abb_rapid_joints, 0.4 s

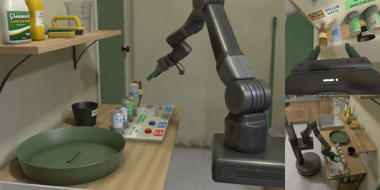R joints 59 48 62 50 45 104, 491 -559 210, 72 -14 -68, 20 98 0, 85. Torso joints 458. Base. Camera 189 1131 538, 20 -95 -24, -98 -21 -1
MoveAbsJ [58.8,48.2,62.4,49.9,45.3,104.0], vmax, fine, tool0;
g_MoveTo 85.0;
Set_torso [458.2];
Set_base [0.0,0.0,0.0];

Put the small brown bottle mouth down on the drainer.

MoveAbsJ [57.8,45.8,64.1,46.2,46.7,106.8], vmax, fine, tool0;
Set_base [0.0,-0.1,0.0];
